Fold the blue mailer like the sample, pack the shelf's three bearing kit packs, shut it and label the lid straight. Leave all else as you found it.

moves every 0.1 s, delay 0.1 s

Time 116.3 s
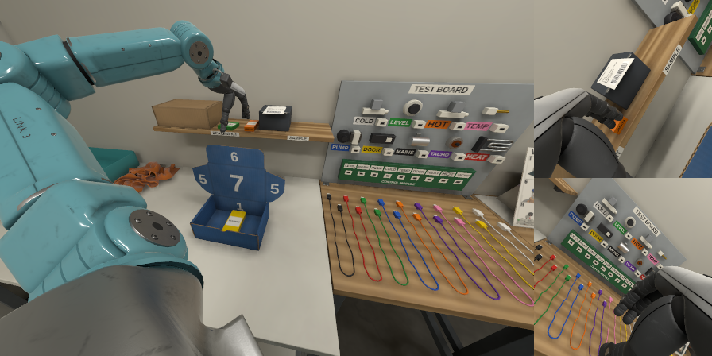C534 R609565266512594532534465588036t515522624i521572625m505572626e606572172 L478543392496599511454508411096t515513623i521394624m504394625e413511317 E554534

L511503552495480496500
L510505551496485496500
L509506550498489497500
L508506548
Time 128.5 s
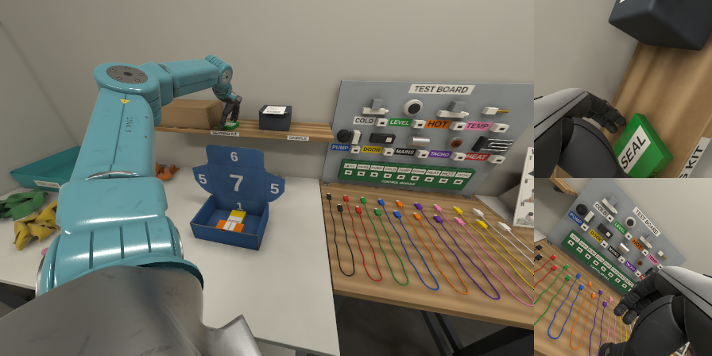C534 R609565266512594532534465588036t515522624i521572625m505572626e606572173 L462557434469594513466502406083t515502625i521404626m504404625e438517340 E554534

Lt500490500i500511500m500510500
Lt500497500i500504500m500505500
Lt500502500i500504500m500500499
Lt500499500i500501500m500501500
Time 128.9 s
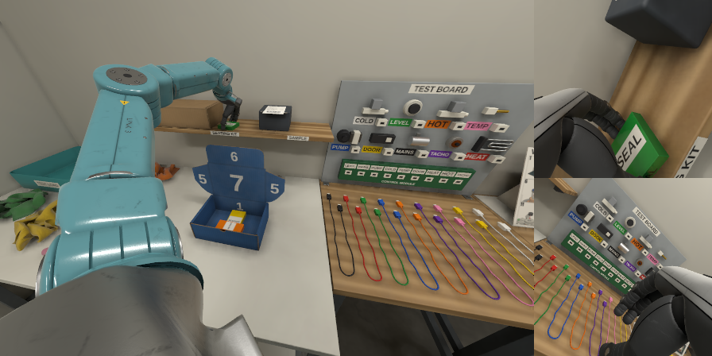C534 R609565266512594532534465588036t515522624i521572625m505572626e606572173 L462558434469594514466502406064t515493625i521413626m504415626e438518340 E554534

Lt500493500i500504500m500503500
Lt500487500i500507500m500505500
Lt500487500i500508500
Lt501488499i500509500m500507499
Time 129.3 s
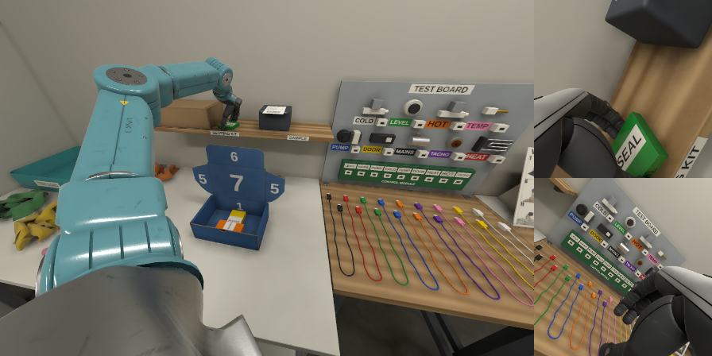C534 R609565266512594532534465588036t515522624i521572625m505572626e606572173 L462558434469594513466502406062t515492625i521415626m504415625e438518340 E554534

hold
L499499498t501488499
L495483489500501500500
L491468479500502500500
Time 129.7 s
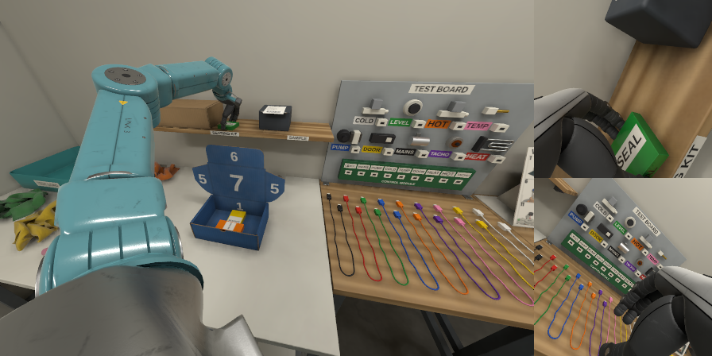C534 R609565266512594532534465588036t515522624i521572625m505572626e606572172 L462557433469594513466502406061t516491625i521416626m504416625e438518339 E554534

L488472470500502500500
L488486465500502501500e467497479
L489494464500503501500e468489473
L487495455499506500500e466482463
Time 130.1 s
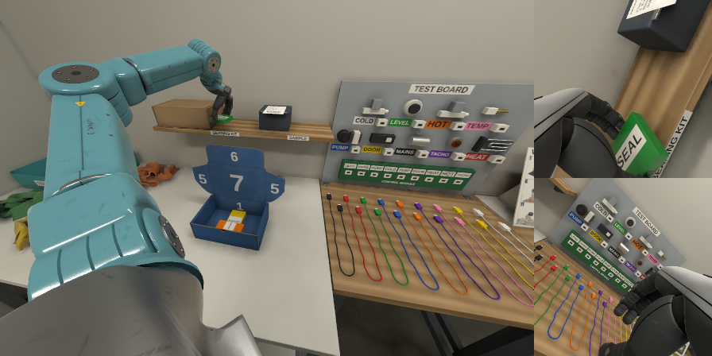C534 R609565266512594532534465588036t515522624i521572625m505572626e606572172 L457548420469594515462503407061t516491625i521416626m504416625e426517332 E554534

L486495445499510500500e462487455
L492497442499516500500e462501457
L501500445499522500500
L508501452499525500500
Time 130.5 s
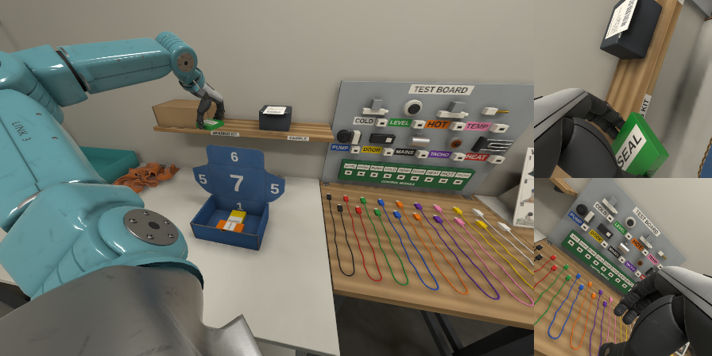C534 R609565266512594532534465588036t515522624i521572625m505572626e606572172 L454546395473594522442503419061t516491625i521416626m504416625e407514311 E554534

L511501457499527500500
L512501459499527500500
L512501460499527500500
L512501460499527500500
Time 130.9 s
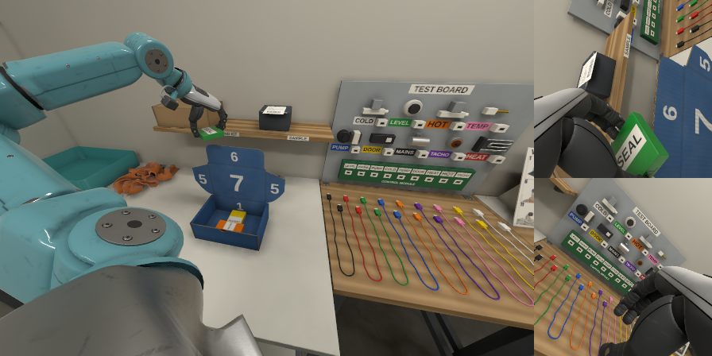C534 R609565266512594532534465588036t515522624i521572625m505572626e606572172 L458547380482594530418502443061t516491625i521416626m504416625e400519304 E554534

L512502461499528500500t499488499
L512513466499527500500
L511527474499526500500
L510542487500523500500
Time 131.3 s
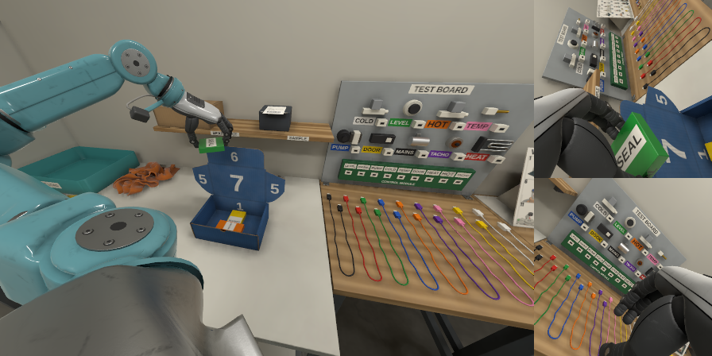C534 R609565266512594532534465588036t515522624i521572625m505572626e606572173 L464552365495594534402502479061t515492624i521416626m504416625e395528299 E554534

L509553499500518500500
L508559506499515500500
L507561509499513500500i500506499e503509511
L506561510500512500500
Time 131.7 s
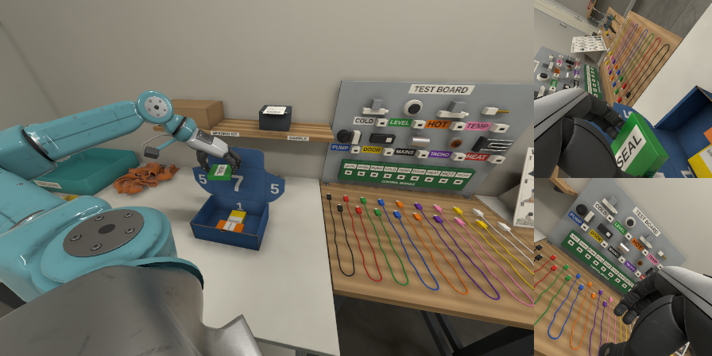C534 R609565266512594532534465588036t515522624i521572625m505572626e606572172 L468574364504594534400502505061t515492624i521416626m504416625e394538300 E554534

L505560509500511501500t501489500
L505560510500509501500i500505500m501505499
L504561510500506500500t500490500
L502557509501504500500
